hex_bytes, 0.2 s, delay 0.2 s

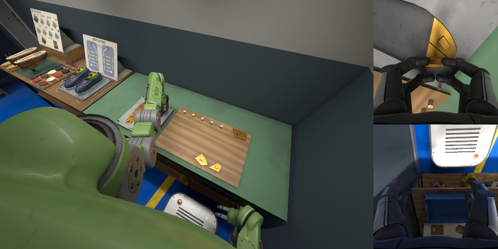R 240 849 -18, 0 100 0, -89 0 46, 126, tips 18 -74 147, 18 74 147, -18 74 147, -18 -74 147. L -161 695 627, 6 100 -3, 5 2 100, 20, tips 19 18 130, 18 -18 131, -18 -8 130, -18 8 130. Base. Head 27 54. Camera 1535, 0 81 58, 100 0 0

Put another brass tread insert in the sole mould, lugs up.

8008008008008008000008008008008008008008008008008008008007FF7FA7F9800800800B9D80080080080081A8078007F380C800800800800800800800800
